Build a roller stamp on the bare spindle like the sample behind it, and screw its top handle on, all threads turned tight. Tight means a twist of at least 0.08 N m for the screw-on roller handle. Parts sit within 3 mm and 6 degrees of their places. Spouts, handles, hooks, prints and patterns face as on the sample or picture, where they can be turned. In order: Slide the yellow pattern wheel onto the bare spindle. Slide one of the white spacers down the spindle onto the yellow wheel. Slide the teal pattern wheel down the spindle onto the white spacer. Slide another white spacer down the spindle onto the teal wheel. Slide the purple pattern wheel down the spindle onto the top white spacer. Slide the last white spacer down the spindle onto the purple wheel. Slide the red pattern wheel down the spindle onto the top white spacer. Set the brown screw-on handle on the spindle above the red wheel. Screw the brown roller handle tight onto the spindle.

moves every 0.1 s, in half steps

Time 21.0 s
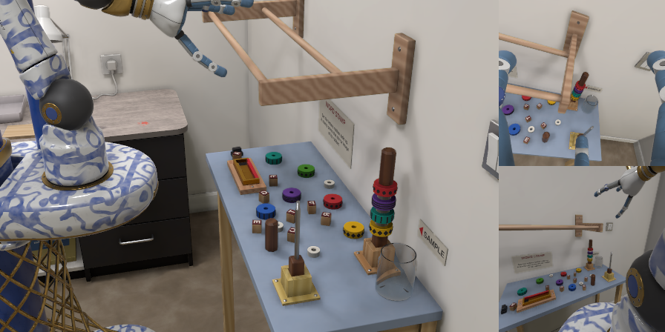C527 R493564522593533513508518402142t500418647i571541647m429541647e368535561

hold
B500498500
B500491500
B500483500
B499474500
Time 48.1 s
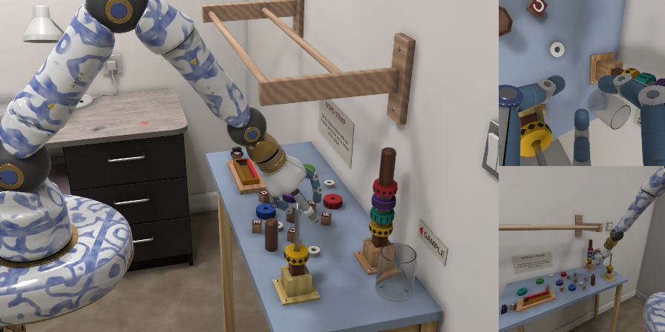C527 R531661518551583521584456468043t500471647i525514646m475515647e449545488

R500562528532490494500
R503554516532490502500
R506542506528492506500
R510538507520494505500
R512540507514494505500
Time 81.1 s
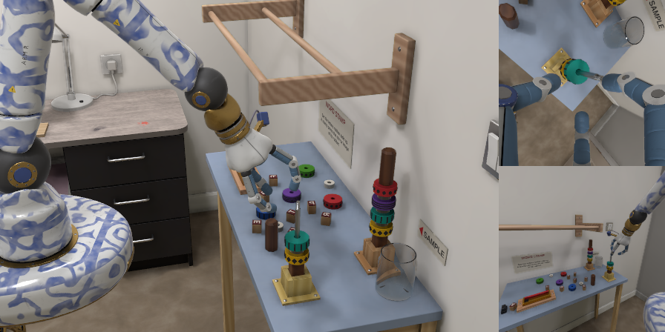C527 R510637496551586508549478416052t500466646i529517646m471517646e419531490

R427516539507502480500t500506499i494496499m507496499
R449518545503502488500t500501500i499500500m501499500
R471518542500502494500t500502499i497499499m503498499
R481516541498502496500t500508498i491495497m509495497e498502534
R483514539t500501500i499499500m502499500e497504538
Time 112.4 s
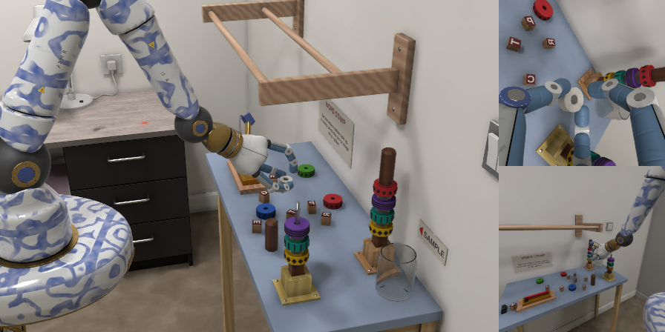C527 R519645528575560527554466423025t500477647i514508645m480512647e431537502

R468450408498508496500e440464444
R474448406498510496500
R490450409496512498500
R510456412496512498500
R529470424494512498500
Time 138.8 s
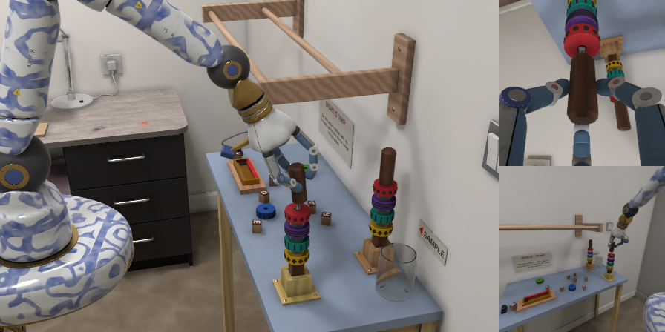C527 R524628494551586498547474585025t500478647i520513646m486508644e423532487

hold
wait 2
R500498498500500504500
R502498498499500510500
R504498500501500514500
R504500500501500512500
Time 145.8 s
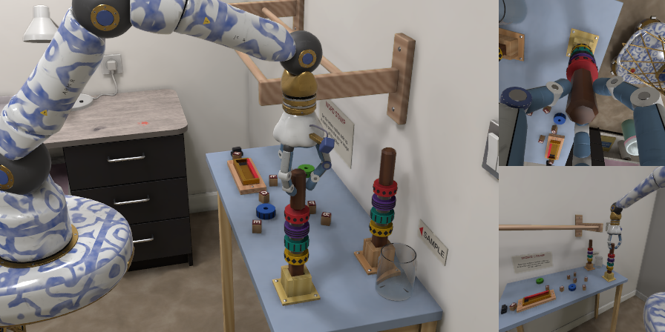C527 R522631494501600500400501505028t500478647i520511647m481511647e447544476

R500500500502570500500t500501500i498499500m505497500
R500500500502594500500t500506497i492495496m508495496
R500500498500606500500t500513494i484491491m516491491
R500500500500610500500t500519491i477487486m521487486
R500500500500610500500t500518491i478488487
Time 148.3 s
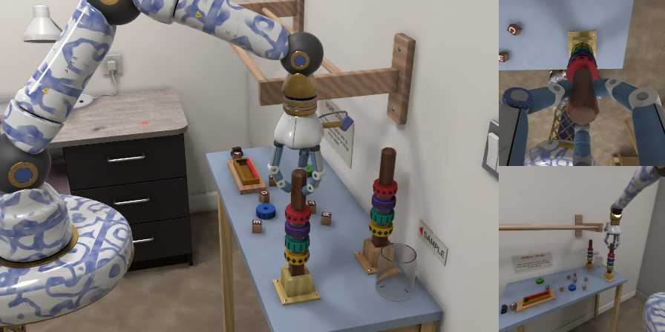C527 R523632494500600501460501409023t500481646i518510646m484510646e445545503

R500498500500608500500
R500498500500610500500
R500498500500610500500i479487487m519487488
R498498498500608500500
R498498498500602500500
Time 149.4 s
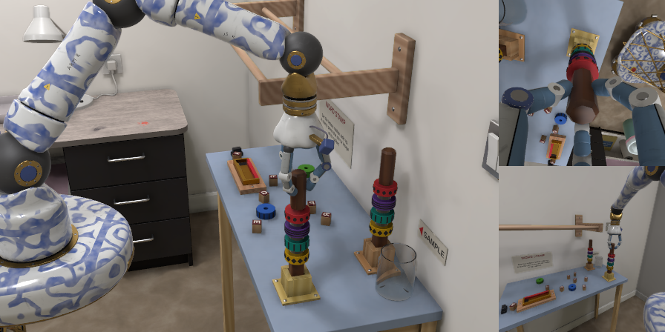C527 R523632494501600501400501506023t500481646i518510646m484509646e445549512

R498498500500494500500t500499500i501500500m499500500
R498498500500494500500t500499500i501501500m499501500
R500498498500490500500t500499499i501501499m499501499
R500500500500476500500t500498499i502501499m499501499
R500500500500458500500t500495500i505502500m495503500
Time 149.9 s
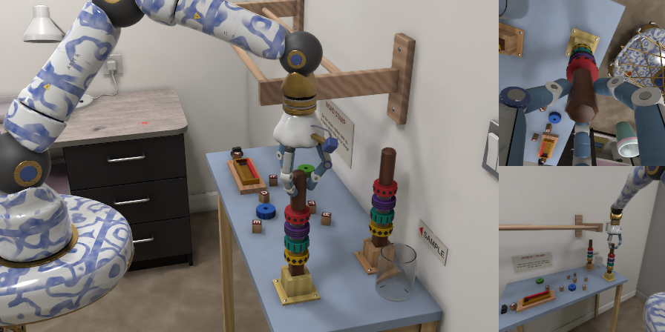C527 R522632494501600500400501495029t500478646i520511646m482511646e445548511

R500500500500430500500t500495500i504502500m495503500
R500498500500406500500i502502500
R500498500500392500500t500499500m498501500e499492480
R500500500500392500500
R500500500500392500500
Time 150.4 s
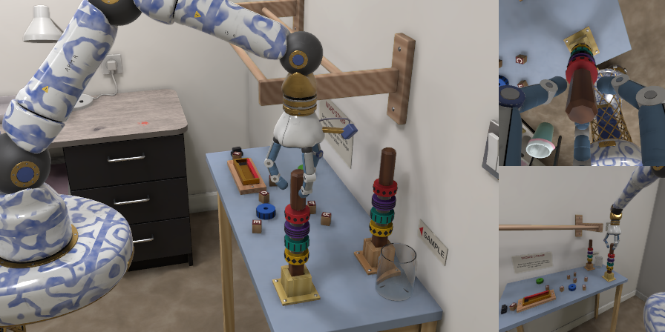C527 R523632494500600500439501421038t500473646i523514646m477514646e445546506

R500500498500392500500
R500500500500392500500
R500500500500392500500
R498500500500390500500
R498498500500392500500
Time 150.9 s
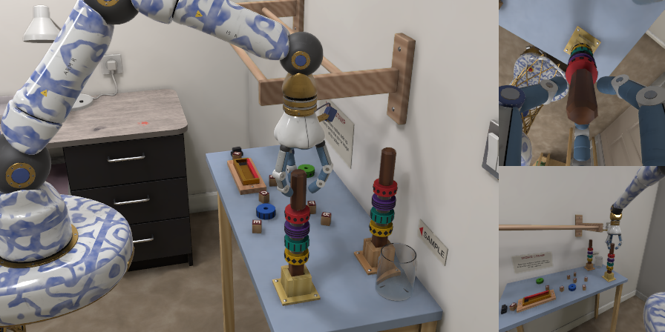C527 R522632494500600500536500407038t500473646i523514646m477514646e445544499

R500498500500390500500
R502500500500390500500
R500500500500392500500
R500500500500390500500
R500500500500392500500
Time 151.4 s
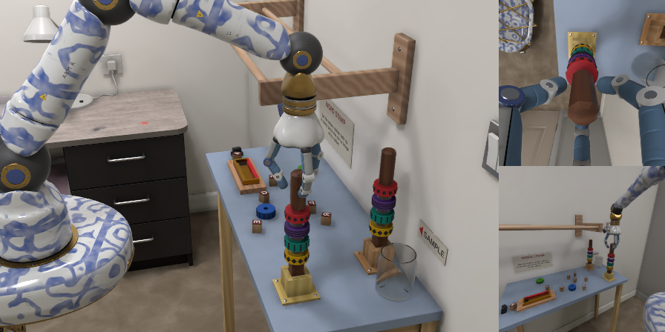C527 R522632494501600500599500483038t500473646i523514646m477514646e445543493

R500500500500392500500
R498498500500392500500
R500498500500390500500
R500500500500390500500
R500502500498390500500
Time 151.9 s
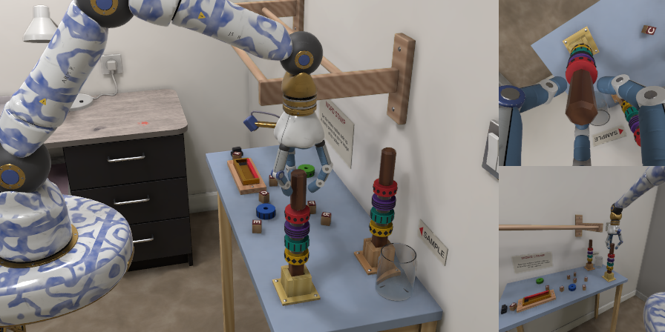C527 R523631494501600501565499576038t500473646i523514646m477514646e445543487

R500500498498392500500e501500490
R500500500500392500500
R500500502500392500500
R500500500500392500500
R500498500500390500500
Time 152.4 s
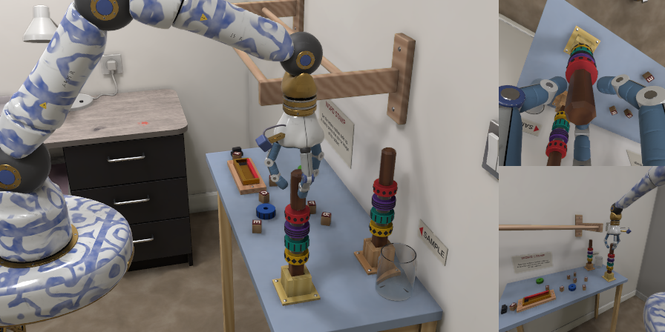C527 R523632494501600500468500595038t500473646i523514646m477514646e446543483

R500498498500392500500
R498500500500392500500
R498500500500392500500
R500500500498392500500
R500500500500400500500
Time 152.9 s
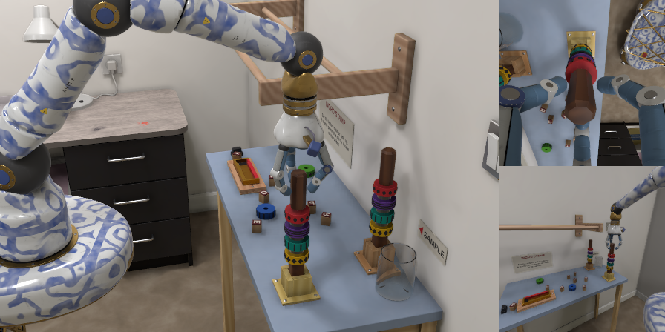C527 R522631494500600500402500522038t500473646i523514646m477514646e447544477

R500500500500436500500
hold
hold
hold
R500500500500502500500t500502500i498499500m502499500
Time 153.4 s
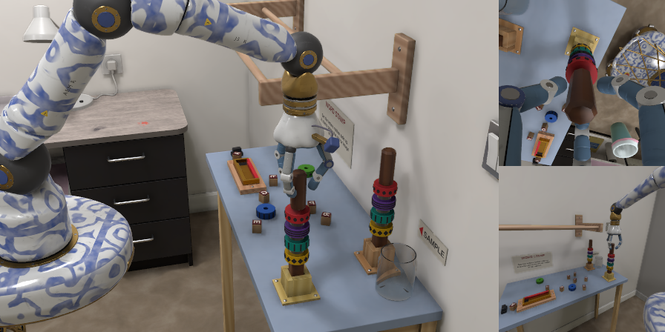C527 R522632494500600500400500494038t500473646i523514646m477514646e447544476

R500500500500504500500t500505500i497498500m504498500
R500500500500506500500i497498500
R500498500500510500500t500505500i497498500m504498500
R500498500500524500500t500505500i496498500m504497500
R500500500500542500500t500505500
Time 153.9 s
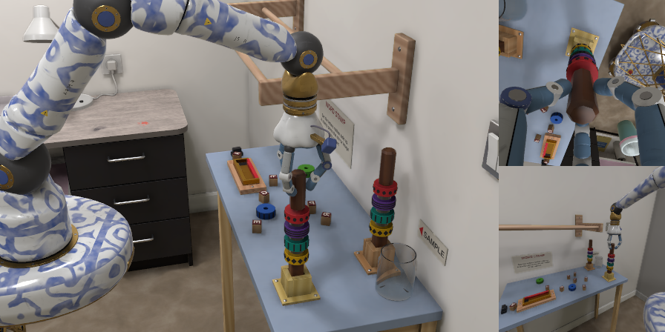C527 R522631494500600500400500504027t500479647i520511646m481511647e447544476

R500500500500570500500t500499500i499499500m499500500
R500500500500596500500t500506497i492495496m508495496
R500500500500606500500t500512494i484491492m516491492
R500500500500608500500t500518491i479488487m521488487
R500500500500610498500i479489488m520489488
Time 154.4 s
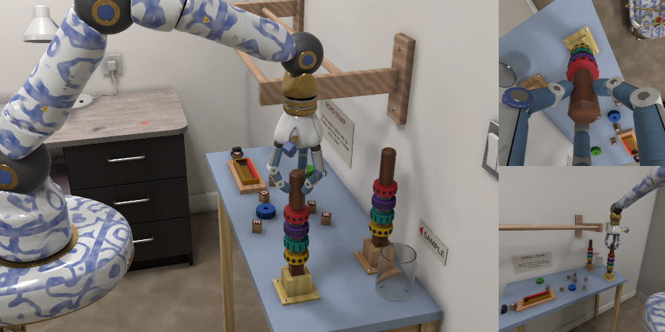C527 R523632494500600500438500578023t500481646i518510646m484509646e447543481

R498498500500610498500t500516492
R498498500500610500500
R500498500502608500500
R500498500502608500500
R500498500500608500500
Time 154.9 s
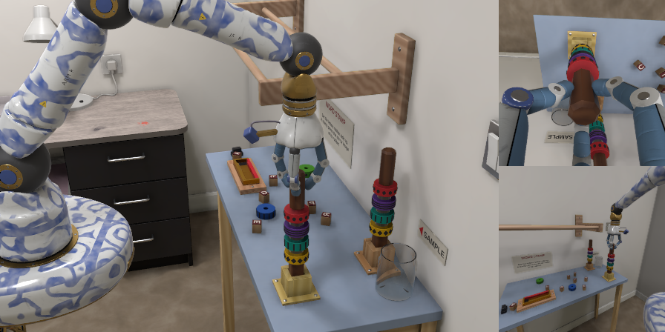C527 R522632494501600501535499594023t500482646i518510646m484509645e445543486

R500498500500610500500e500502526
R500498500500608500500
R500498500500610500500
R500498498500608500500
R500498498500608500500
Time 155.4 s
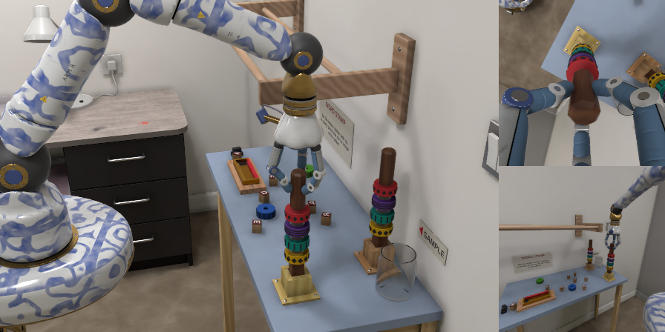C527 R523632494500600500598500518023t500482646i518510646m484509646e445543492

R498498500502608500500
R498498500502610500500
R500498500500608500500m520491489
R500498500500608500500
R500500500500608500500
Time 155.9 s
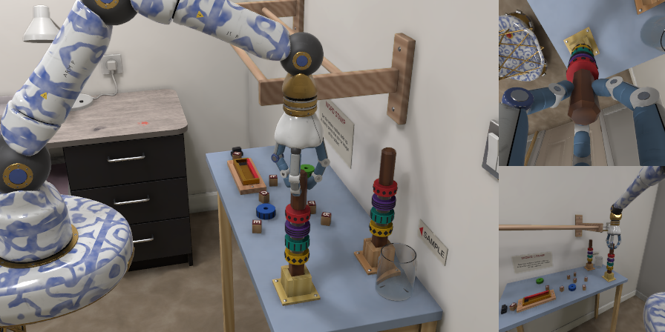C527 R523632494500600501565500424023t500482646i518510646m484510646e445544497

R500500500500608500500
R500498500500608500500
R498498500500608500500e498506530
R498498500500608500500
R500498502500610500500
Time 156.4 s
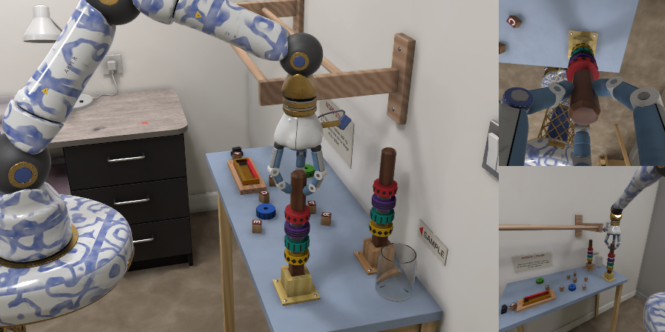C527 R522632494500600501469501405023t500482646i518510646m484510646e445545504

R500498500500608500500
R500498498500608500500
R500498500500610500500
R500498500500610500500
R498498500500600500500
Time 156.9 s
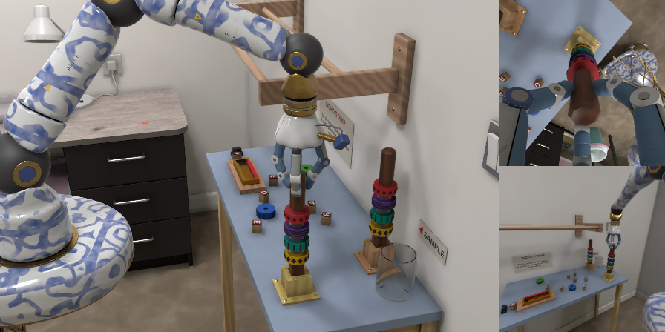C527 R523632494500600501403501478023t500482646i518510646m484510646e446548510

R498498500500562500500
R500498500500522500500
hold
hold
R498498500500498500500t500511495i484491492m515493493
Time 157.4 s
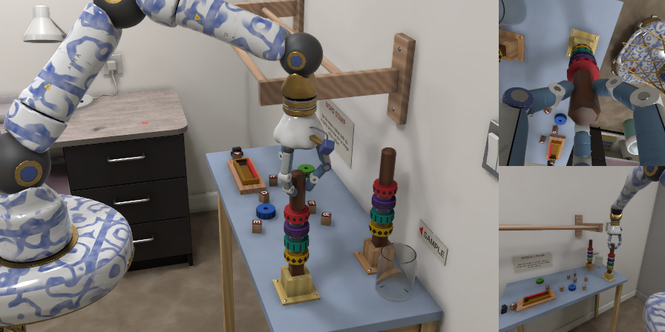C527 R523632494501600500400501506023t500482646i518510646m484510646e446549512

R500498500500496500500t500504499i494497498m505497498
R500498500500492500500t500499500i501500500m499500500
R500500500500488500500t500499500i501501500m499501500
R498498500500478500500t500499499i501501499m499501499
R500498498500460500500t500498499i501501499m499501499
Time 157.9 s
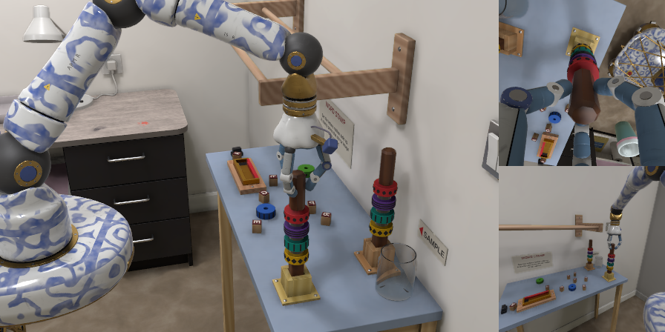C527 R522632494501600501400501495027t500480646i520512646m482511646e445549511

R500500498498430500500t500495500i504502500m496503500
R500500500498404500500t500495501m496503501
R500500500500394500500t500496501i502501501m496502501
R500500500500390500500
R500498500500392500500
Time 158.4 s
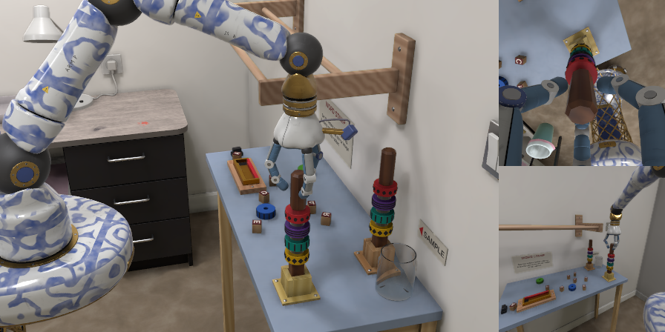C527 R523632494501600500439500421037t500474647i524514646m477513646e445546505

R498500500500392500500t500499500
R500500500500392500500
R500500500500390500500
R500498500500390500500
R500498498500390500500
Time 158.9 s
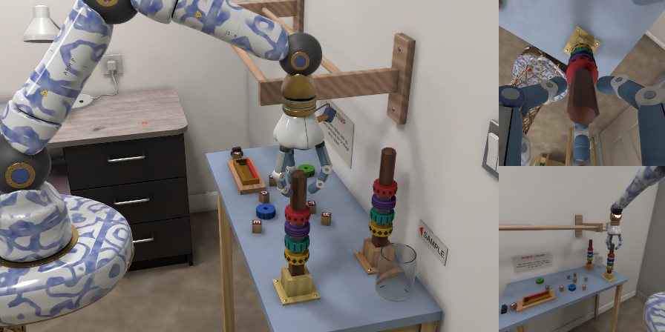C527 R522632494501600500536500407038t500473647i523513647m477513646e445544498

R500500498500392500500
R500500500500392502500e503500488
R500500502500390502500
R500500502500390500500
R500500498500392500500
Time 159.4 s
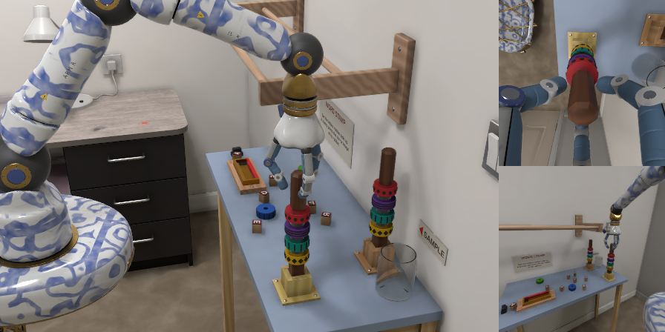C527 R523632494500600500599500484038t500473647i523513647m477513646e445543494

R498500498500392500500
R500500500500390500500
R500498500500392500500
R500498500500392500500
R500500500500392500500
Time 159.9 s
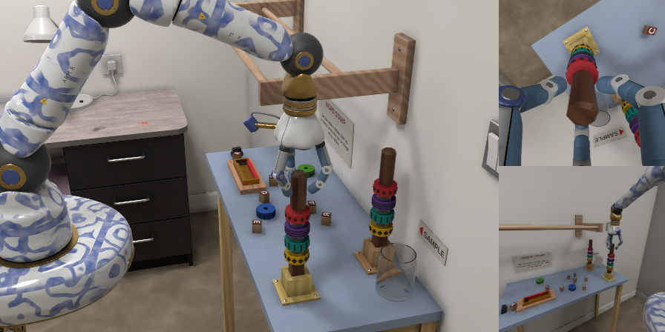C527 R522632494500600500565499576038t500473647i523513647m477513646e446543488

R500500500500392500500
R500500500500392500500
R500500500500392500500
R500500500500392500500
R500500500500392500500
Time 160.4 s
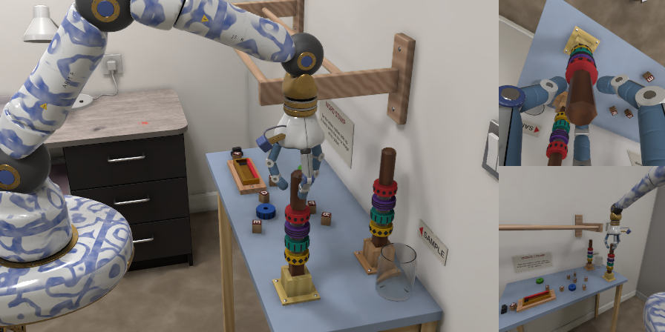C527 R523632494500600500469500595038t500473647i523513647m477513646e446543482

R498500500500390498500
R498500500500390498500
R500498500498392500500
R502498500498390500500
R500500500500398500500e503502486
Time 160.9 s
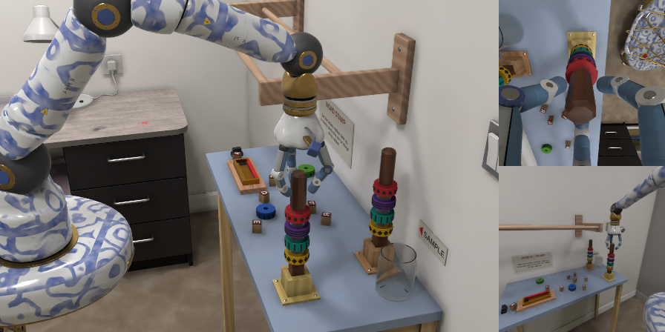C527 R523632494501600500402501521038t500473647i523513647m477513646e447544477

R498500500500438500500
R500500500500478500500
hold
hold
R500500500500502500500t500503500i498499500m502499500
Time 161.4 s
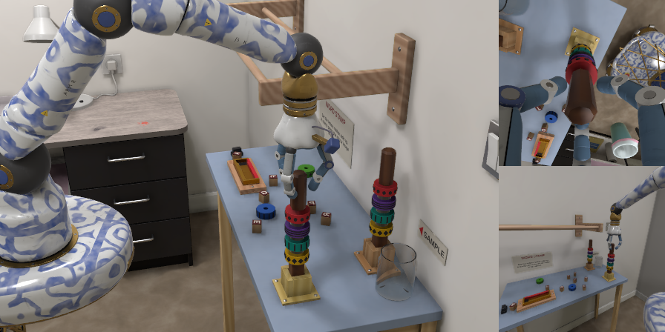C527 R523632494500600500400500494038t500473647i523513647m477513646e447544476

R500500500500504500500t500505500i496498500m504498500
R500500500500508500500t500505500i496498500
R500498500500512500500t500505500i496497500m504498500
R500498500500524500500t500505500i496497500m504498500
R500500500500540500500t500505500i495497500m504498500
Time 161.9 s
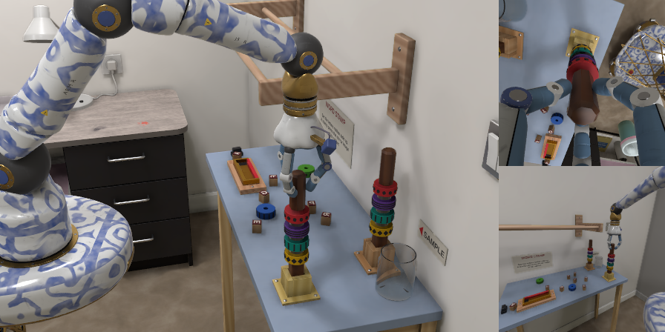C527 R523632494500600500400500505027t500479647i519511647m481511647e447544477

R498500500500570500500t500501499i498499499m501499499
R498500500500596500500t500507497i490495495m509494496
R500502500500606500500t500513493i482490489m517490490
R500500500500608500500t500517491i478487486m521488487
R500498500500610500500i478488487
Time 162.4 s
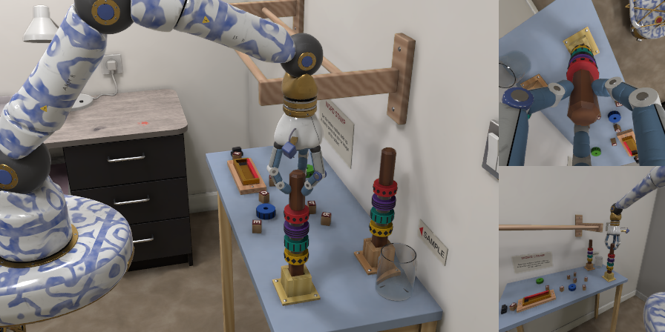C527 R522632494500600500438500578023t500481646i518510646m483509646e446543481

R500498500500610500500t500516492m520490488
R500498500500608500500m520490489
R500498500500608498500
R500498500500608498500
R500498500500610500500
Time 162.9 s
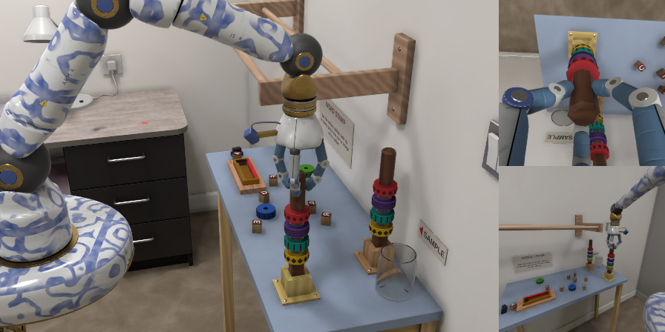C527 R522632494501600500535500594023t500482646i518510646m483509646e446543486

R500498500502610500500
R500498500502610500500
R498498500500608500500
R500498500500608500500
R500498500500608500500
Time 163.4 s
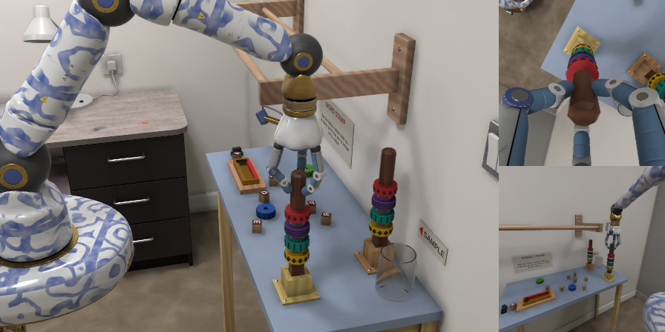C527 R523632494500600500599499517023t500482646i518510646m483509646e445543491

R500498498500608500500e498504526
R498498500500610500500
R498498502500608500500
R500498500500608500500
R500498500500610500500i479487487
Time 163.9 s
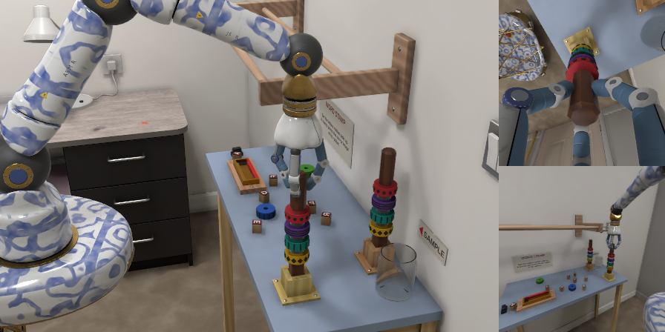C527 R523632494500600500566500425023t500482646i518510646m483509646e445544497

R500498500500610500500
R500498498500608500500
R500498498500610500500m521491489
R498500500500608500500
R498500502500608500500
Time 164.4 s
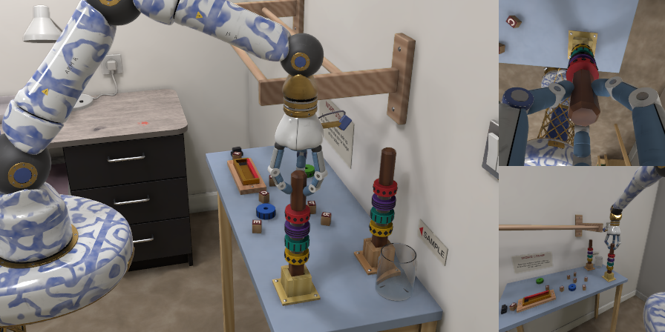C527 R523632494500600500470500405023t500482646i518510646m483510646e445545503

R500498500500610500500
R500498500500608500500
R500498500500608500500e500512532
R498498500500610500500
R498498500500602500500
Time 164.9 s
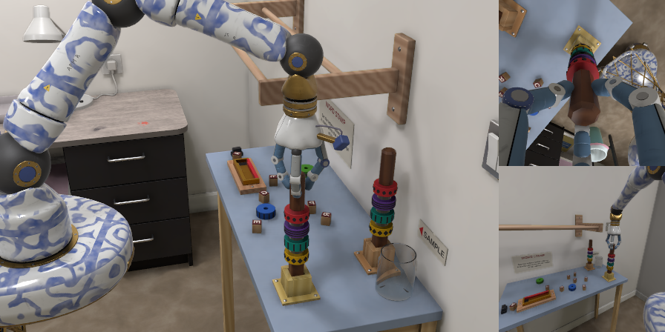C527 R522632494500600501402500478023t500482646i518510646m483510646e446548511

R500498498500562500500
hold
hold
hold
R500498500500498500500t500512495i483490491m516493492
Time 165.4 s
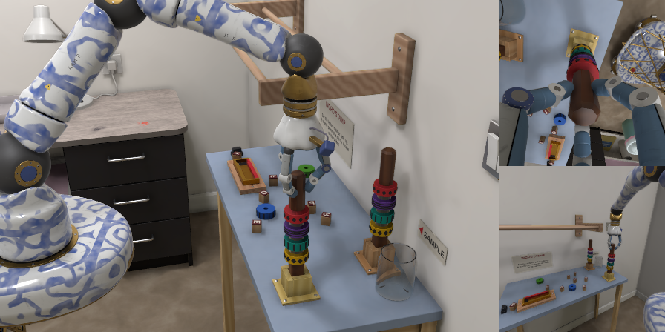C527 R523632494500600500400500505023t500482646i518510646m483510646e446549512

R500498500500496500500t500504499i494497498m506497498
R498498500500494500500t500499500i501500500m499500500
R498498500500490500500i501501500m499501500
R500498500500476500500t500498499i501501499m499501499
R500500500500458500500t500498499i501501499m499501499
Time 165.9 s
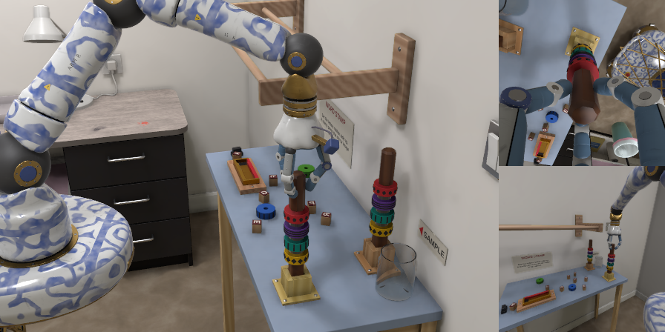C527 R523632494500600500400500490028t500479646i520511646m481511646e446549512

R500500500500430500500t500495500i504502500m496503500
R500500500500404500500t500495500
R500498498500392500500t500496501m496502501
R500500500500392500500i501501500
R500500500500390498500
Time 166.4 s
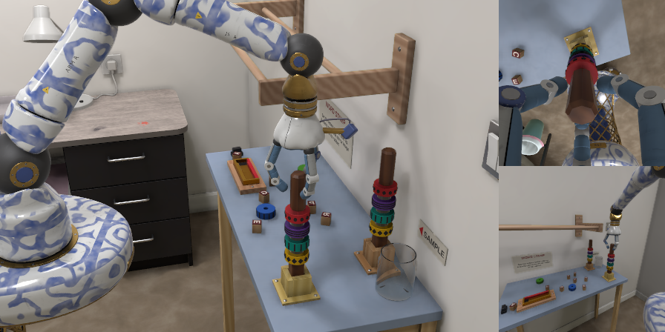C527 R523632494500600500447500415038t500473647i524513647m477514647e445546505

R500500500500392498500
R498498500500390500500
R500498500498390500500
R500500500500392500500
R500500498500392500500
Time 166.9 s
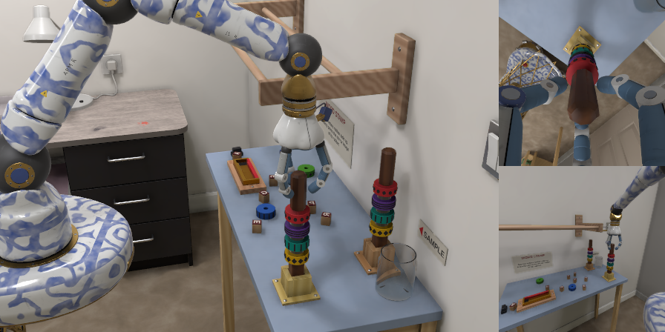C527 R522632494501600500546500411038t500473647i524514646m477514647e445544499

R500500498500390500500
R500500500500392502500
R500500500500392502500
R500500500500390500500e501498486
R500498500500392500500
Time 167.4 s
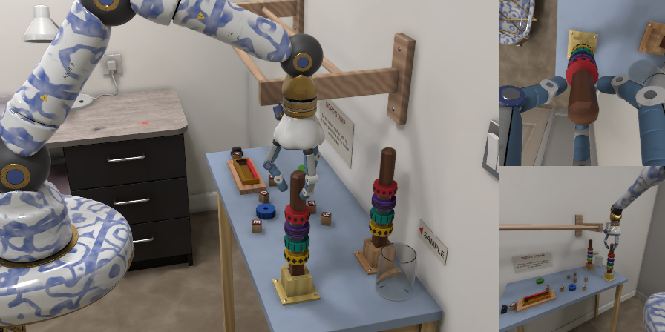C527 R522632494500600500600500494038t500473647i524514646m477514647e445543493

R500498500500392500500
R500500500500390500500
R498500500500392500500
R500500500500390500500
R500500500500392500500
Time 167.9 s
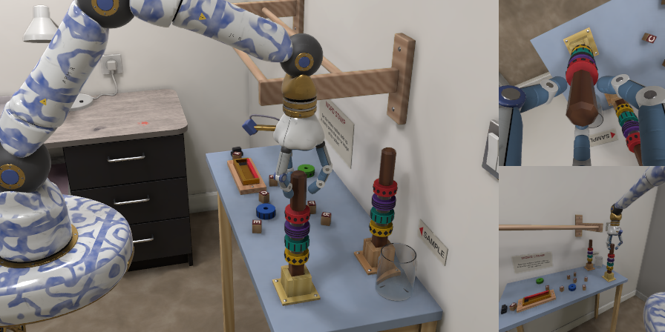C527 R522632494500600500557499582038t500473647i524514646m477514647e446543488

R500500500500392500500
R500498500500392500500
R500500500500392500500
R500500500500392500500
R500500500500392500500
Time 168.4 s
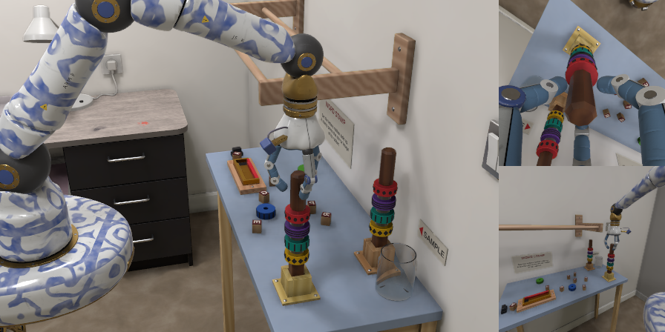C527 R523632494500600500459500591038t500473647i524514646m477514647e446543482

R500500500500392500500
R500500500500392500500
R498500500500390498500
R498500500500390498500e499500486
R500498500500400500500
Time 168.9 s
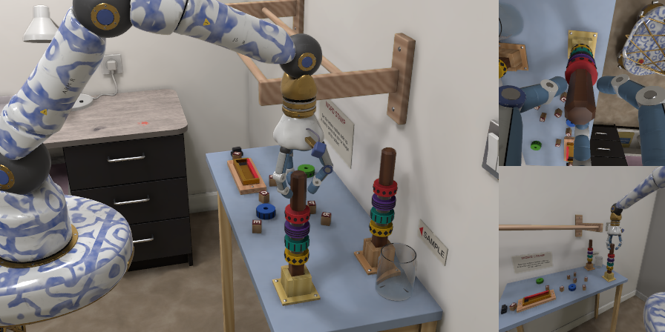C527 R522632494501600500401501513038t500473647i524514646m477514647e447544477

R500500500500436500500
R500500500
hold
hold
R500500500500502500500t500503500i498499500m502499500
